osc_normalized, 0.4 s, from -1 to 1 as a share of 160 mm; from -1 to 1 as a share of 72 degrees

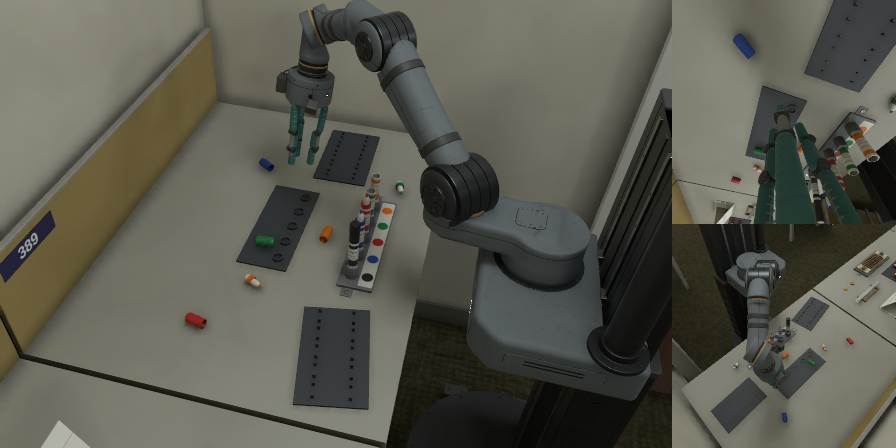R 580 -285 858, 9 17 -98, -46 -86 -19, 35. Base. Camera 223 851 1705, 17 -73 -66, -97 -26 3

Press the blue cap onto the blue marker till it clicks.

[0.240, -0.140, -0.090, -0.146, -0.054, 0.458, 0.45, 0.000, 0.000, 0.000]
